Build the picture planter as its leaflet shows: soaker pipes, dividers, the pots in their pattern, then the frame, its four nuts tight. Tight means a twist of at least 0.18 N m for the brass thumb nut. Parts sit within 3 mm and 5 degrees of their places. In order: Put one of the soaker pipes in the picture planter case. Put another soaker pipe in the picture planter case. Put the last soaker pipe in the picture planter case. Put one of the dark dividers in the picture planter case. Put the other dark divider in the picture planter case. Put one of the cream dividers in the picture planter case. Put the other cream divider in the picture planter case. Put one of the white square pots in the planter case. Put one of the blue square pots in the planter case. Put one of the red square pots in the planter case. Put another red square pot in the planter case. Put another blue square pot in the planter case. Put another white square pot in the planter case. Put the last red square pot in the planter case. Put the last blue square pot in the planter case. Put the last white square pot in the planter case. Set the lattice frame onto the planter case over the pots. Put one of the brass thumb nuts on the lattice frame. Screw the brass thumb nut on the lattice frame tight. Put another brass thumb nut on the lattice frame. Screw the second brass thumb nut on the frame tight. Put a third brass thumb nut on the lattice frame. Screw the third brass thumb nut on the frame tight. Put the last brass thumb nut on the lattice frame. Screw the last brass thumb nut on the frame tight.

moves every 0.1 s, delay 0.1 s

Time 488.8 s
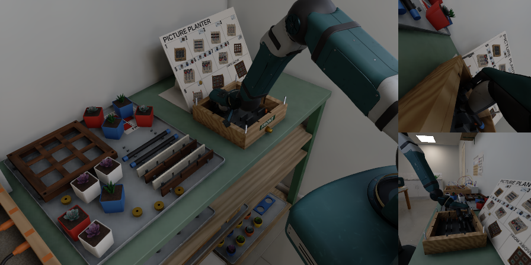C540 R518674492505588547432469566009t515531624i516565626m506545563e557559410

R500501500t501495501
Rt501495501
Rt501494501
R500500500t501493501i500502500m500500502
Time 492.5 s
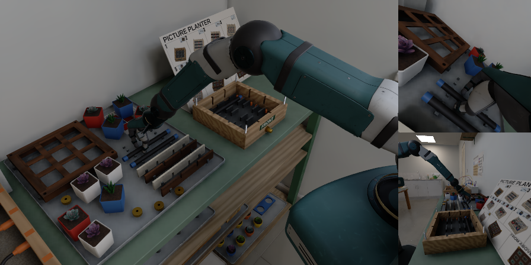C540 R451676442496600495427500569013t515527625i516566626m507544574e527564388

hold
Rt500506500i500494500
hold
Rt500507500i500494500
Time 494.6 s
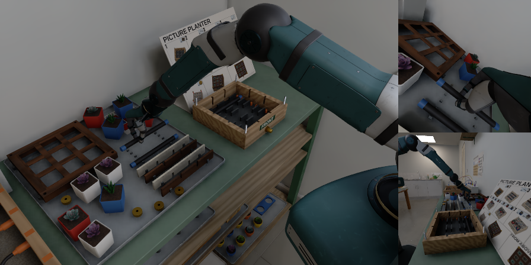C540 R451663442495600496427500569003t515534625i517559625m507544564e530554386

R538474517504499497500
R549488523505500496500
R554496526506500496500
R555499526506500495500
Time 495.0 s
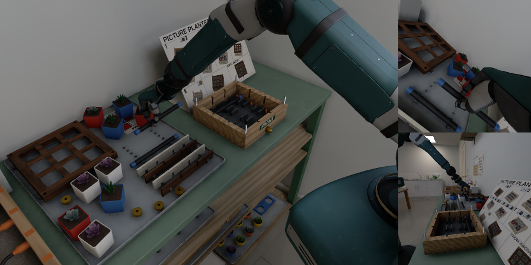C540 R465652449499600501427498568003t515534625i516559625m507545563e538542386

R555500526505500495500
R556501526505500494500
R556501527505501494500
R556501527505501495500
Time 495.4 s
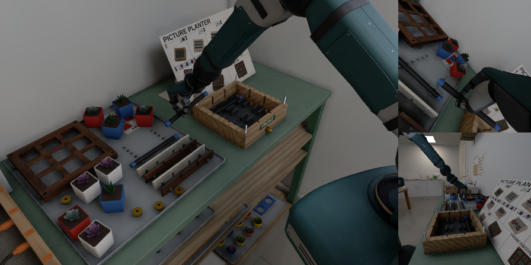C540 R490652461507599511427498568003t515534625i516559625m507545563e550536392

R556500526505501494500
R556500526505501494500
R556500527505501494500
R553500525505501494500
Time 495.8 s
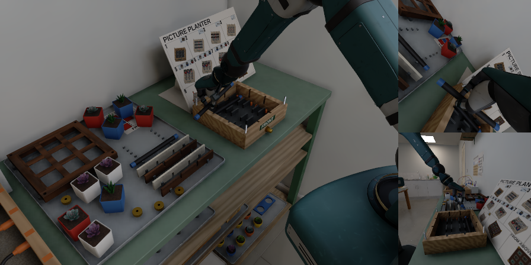C540 R513652472515597518428498569003t515534625i516559625m507545563e559534396

R545500521503501495500
R534501515502501496500
R518501509
R507500503
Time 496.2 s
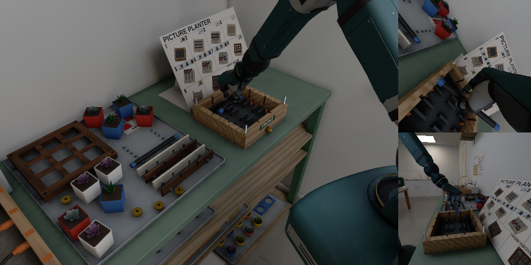C540 R528652479521595521429500570003t515534625i516559625m507545563e564534398

hold
hold
hold
R500511501500500500500
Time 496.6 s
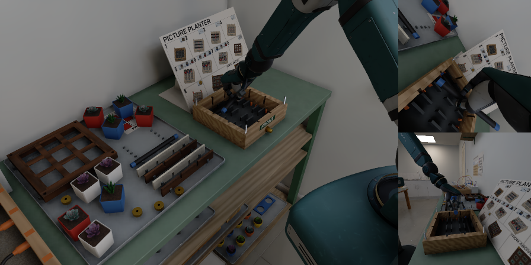C540 R530652480522595522429500570003t515534625i516559625m507545563e565534399

R500521501t503517494
R500528501
R500528501
R501527500
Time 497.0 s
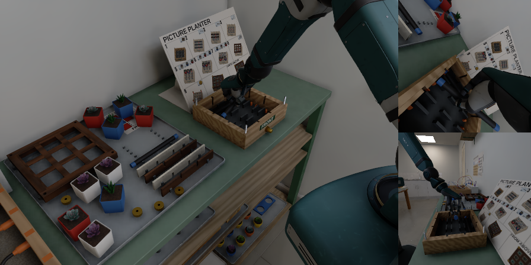C540 R530659480522595522429500570003t516534624i516559625m507545563e563538402

R501526500
R501521501501500500500
R502516501
R502512501
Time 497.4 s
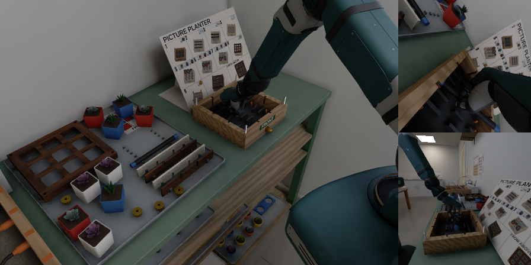C540 R530670481522595522429500570003t516534624i516559625m507545563e562546406

R501512500
R500508501
hold
hold
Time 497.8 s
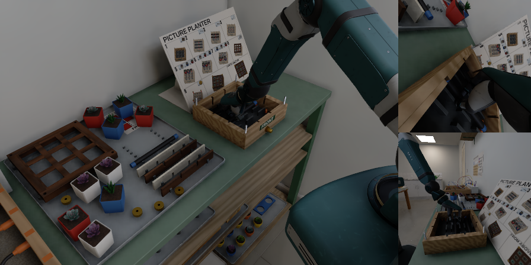C540 R531675481522595522429500570003t516534624i516559625m507545563e561550408

Rt501512496i501488496
Rt500504499i500496499
Rt500499500i500501500
Rt500497500i500503500
Rt500496500i500505500
Ri500504500
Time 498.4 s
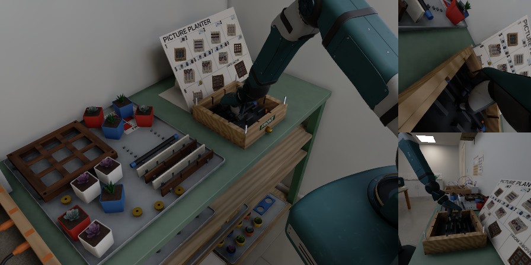C540 R531675481522595522429500570006t516532625i516561626m507545562e561550408

Rt500497500
Rt501497500i500502500
Rt501499500
hold
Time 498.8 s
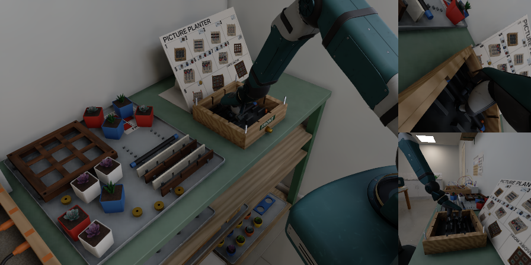C540 R531675481522595522429500570011t516528624i516564625m507545562e561550408

hold
R500487500t500498500i500502500m500499503
R499472499m500499507
R493459495499500501500t499499500i499501500m500499509
R485456490498500502500
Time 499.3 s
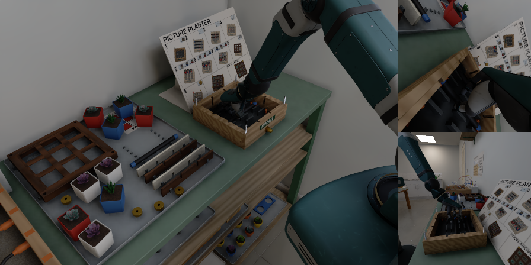C540 R531667481521595522429500570013t516527624i516566625m507544567e562542404

R472464483497499503500m499500505
R461477476496499505500
R454489472496499506500
R452495470495499506500m500500501
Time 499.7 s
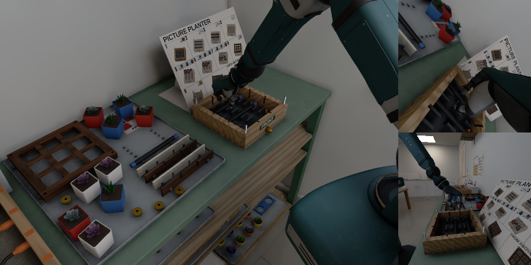C540 R518654473516597519428498569013t515527624i515567625m506543573e558534396

R451498470495499506500m500500501
R450498470495499506500
R450500469494499505500
R451500469494499505500
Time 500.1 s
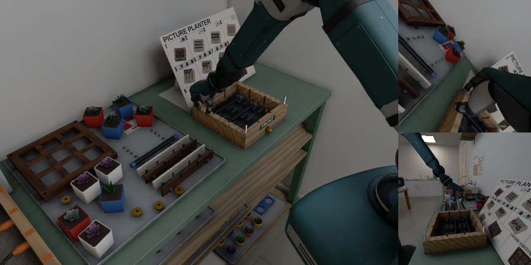C540 R500653462509599513427497569013t515527624i515567625m506543574e552534392

R450500469494500505500
R451501469494500505500
R450502469494500505500
R451504470495500505500
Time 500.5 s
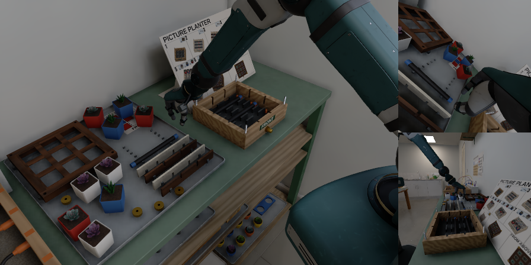C540 R477654447501600503427499568013t515527624i515567625m506543574e541537386

R453510471495500504500
R458517473495500503500
R473525482497500502500
R489529492
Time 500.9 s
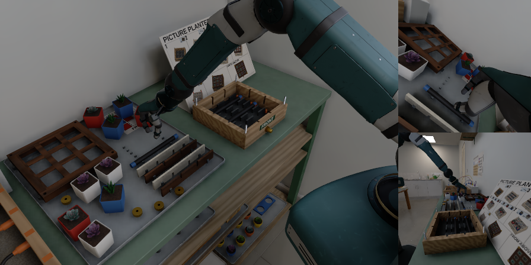C540 R461658437497600496427500568013t515527624i515567625m506543574e534543383

R498520498500500501500
hold
hold
hold
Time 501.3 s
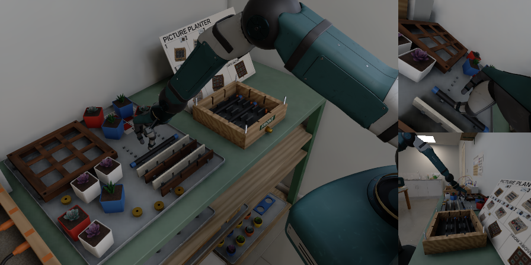C540 R458666435496600495427500568013t515527624i515567625m506543574e531549384

R501509501
R501518501
R501522500
R500520500
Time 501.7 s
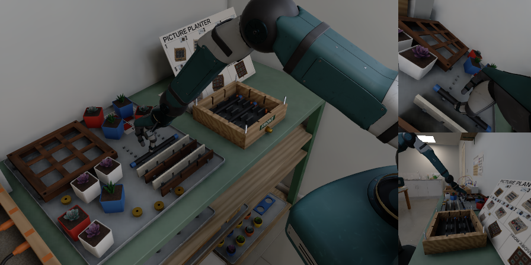C540 R458670435496600495427500568013t515527624i515567625m506543574e530553385

R500516500
R501513500
hold
R500502500
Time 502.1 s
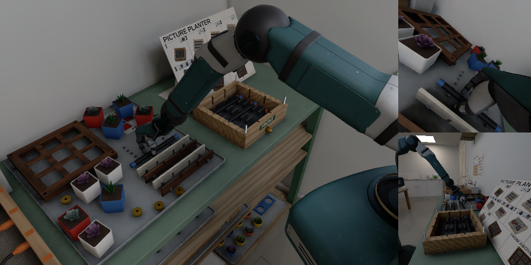C540 R458676435496600495427500568013t515527624i515567625m506543574e528557386

hold
hold
Rt500505500i500495500
hold
Rt500505500
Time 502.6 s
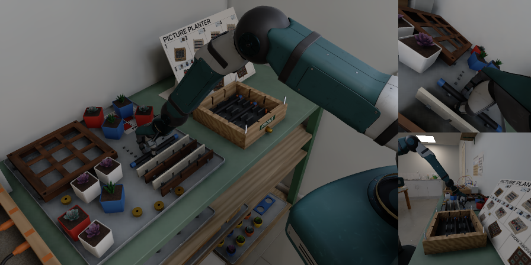C540 R458676435495600496427500568011t515529625i515565626m506543574e528557386

R501502500t500505500i501494500
Rt500500499i501494500
Ri501494500
Rt500502499i500497499
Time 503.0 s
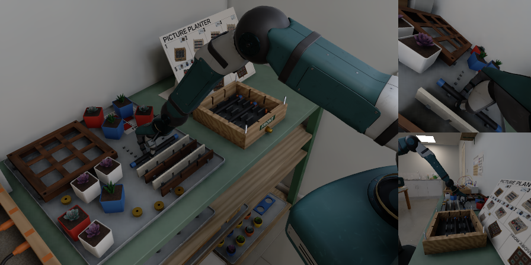C540 R458676436495600496427499568006t515531624i516560626m506543574e528557386

Rt501509498i501493497m500500499
Rt501515496i502488495m500500497
Rt502517495i503484494
Rt501516495m500500497
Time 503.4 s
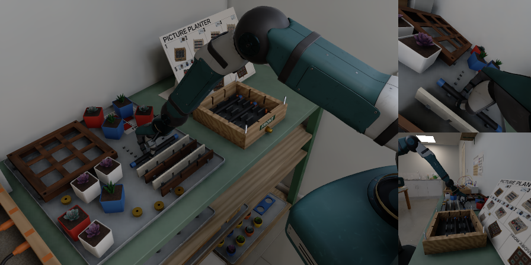C540 R458676436495600496427499568003t516533624i516559625m506544572e528557386

Rm500500497
Rm500500497
Rm500500497
hold
R501495499m500500497
R501482499
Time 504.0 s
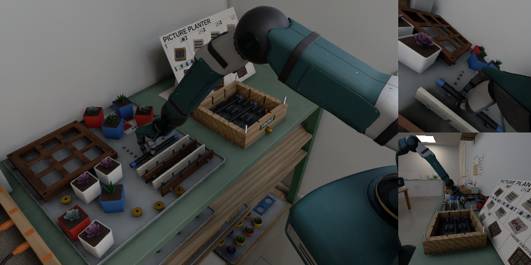C540 R458676436495600496427499568003t516533624i516559625m506544568e528557386

R500470500
R500464500m500500497
R505461502500500499500
R514459506500500498500
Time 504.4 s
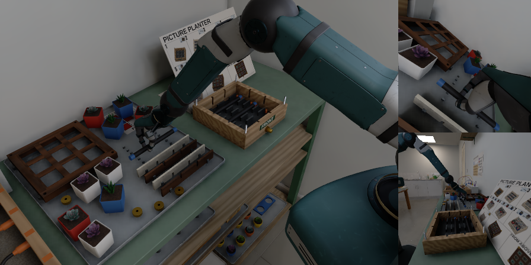C540 R458666435495600496427500568003t515533624i516559625m506544565e531549384

R528465511501500496500t502516495m500501499
R543479517502499494500
R553492521503499492500
R557498523502499492500
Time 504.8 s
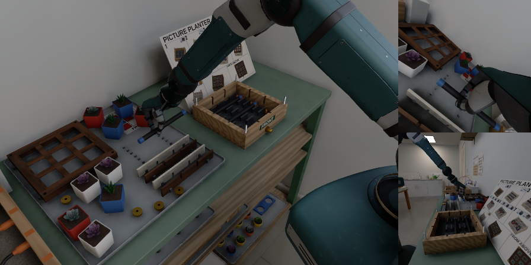C540 R472652441502600498427502568003t515534624i516559625m506545563e541535384

R559500523502500492500
R559501523502500492500
R559502523501500492500
R558502523501500492500
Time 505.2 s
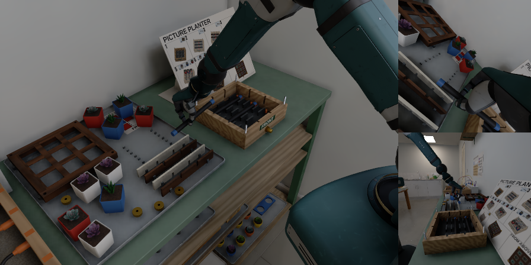C540 R493652449511599501427507568003t515534624i516559625m506545563e549532387

R559502524501500492500
R559501524500500492500
R560501524500500492500
R559501524500500493500
